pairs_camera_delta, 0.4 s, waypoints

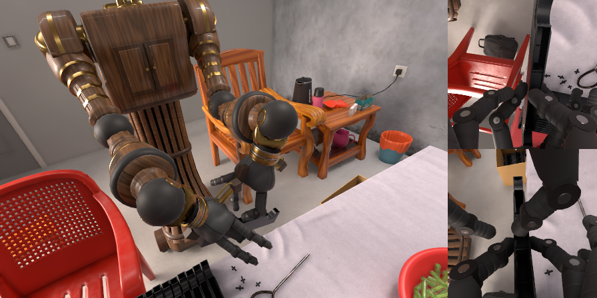R 34 180 523, 58 41 70, 52 48 -71, 10, tips 0 -16 144, 23 78 145, 0 12 146, -23 78 145. L 42 146 529, -26 87 42, 53 50 -69, 17, tips 0 16 143, 23 -103 129, 0 -18 147, -23 -103 129. Camera 528, -11 -83 -54

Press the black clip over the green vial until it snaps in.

R: position x=+4 y=-9 z=-7 rotation rx=-0.2 ry=+0.5 rz=-0.9 grip=-10 thumb thumb_x=+0 thumb_y=+25 thumb_z=-13 index index_x=+0 index_y=+0 index_z=+0 middle middle_x=+0 middle_y=-36 middle_z=-23 ring ring_x=+0 ring_y=+0 ring_z=+0 | L: position x=+11 y=-25 z=-6 rotation rx=-1.5 ry=-6.4 rz=+3.5 grip=+31 thumb thumb_x=+0 thumb_y=+24 thumb_z=+4 index index_x=+0 index_y=+1 index_z=+0 middle middle_x=+0 middle_y=-7 middle_z=+0 ring ring_x=+0 ring_y=+1 ring_z=+0
